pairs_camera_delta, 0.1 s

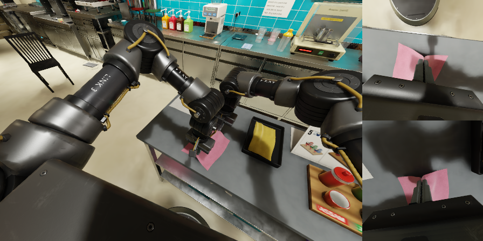R 202 39 675, 0 66 75, 78 47 -41, 2. L 75 143 583, 0 66 75, -78 -47 41, 2. Base. Head 20 49. Camera 594, 0 -66 -75

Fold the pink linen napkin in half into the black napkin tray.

R: position x=-1 y=-13 z=-15 rotation rx=-0.2 ry=+0.0 rz=+0.0 grip=-2 | L: position x=+0 y=-13 z=-14 rotation rx=-0.1 ry=-0.2 rz=+0.0 grip=-1 | base forward=+0 left=+0 turn_left=+0.0
